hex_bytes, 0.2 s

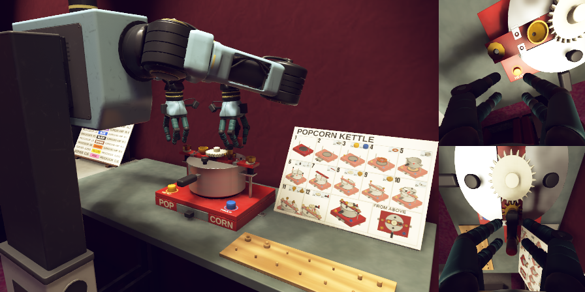R 49 246 1021, 8 99 -6, 58 0 81, 30, tips 19 -22 131, 19 25 131, -19 24 131, -19 -23 131. L -153 249 1093, 0 100 0, 51 0 -86, 33, tips 18 25 131, 19 -25 131, -19 -25 131, -19 25 131. Base. Camera 1301, 0 25 97, 100 1 0

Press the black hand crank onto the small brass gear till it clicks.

7ED7FD76E8028017E3BBA8007EC7FE8008008008007F08018008008007907E77D0800800800B3A800800800800800800800800800800800800800800800
